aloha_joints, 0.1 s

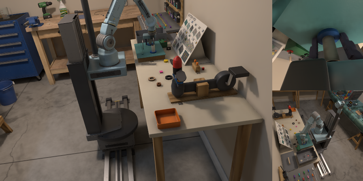R joints -37 30 -15 126 33 29 79, 433 198 879, 3 17 -99, -99 17 0, 50. Torso joints 500. Base. Camera 214 -1606 1539, 1 85 -52, 99 -8 -11
[-0.639, 0.525, -0.270, 2.197, 0.583, 0.500, 1.376, 0.69, 0.500, 0.000, 0.000, 0.000]

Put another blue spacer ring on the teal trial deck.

[-0.637, 0.525, -0.267, 2.196, 0.580, 0.502, 1.370, 0.91, 0.500, 0.000, 0.000, 0.000]
